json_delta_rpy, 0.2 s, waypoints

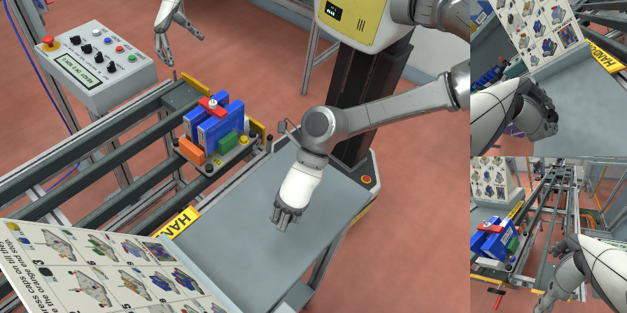R 564 -228 173, -26 46 -85, 96 -1 -29, 104, tips 9 -10 133, 25 112 135, 7 113 135, -11 113 131. L 688 320 77, 1 0 -100, -93 -38 0, 25, tips 15 -28 134, 26 -68 136, 6 -70 135, -11 -45 62. Base. Camera 1049 573 815, -41 -48 -78, -77 64 0

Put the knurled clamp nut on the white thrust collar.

{"right": {"position": {"x": 0.2, "y": -0.8, "z": -0.2}, "rotation": {"roll": -0.1, "pitch": -0.4, "yaw": -0.2}}, "left": {"position": {"x": -8.6, "y": -64.0, "z": 70.5}, "rotation": {"roll": 0.5, "pitch": 0.5, "yaw": 10.8}, "grip": 0.10, "thumb": {"thumb_x": 0.7, "thumb_y": -16.2, "thumb_z": -4.0}, "index": {"index_x": -1.7, "index_y": 7.6, "index_z": -2.2}, "middle": {"middle_x": -0.2, "middle_y": 7.9, "middle_z": -3.0}, "ring": {"ring_x": 0.0, "ring_y": -2.3, "ring_z": -1.8}}, "base": {"forward": 0.0, "left": -1.0, "turn_left": 0.0}}
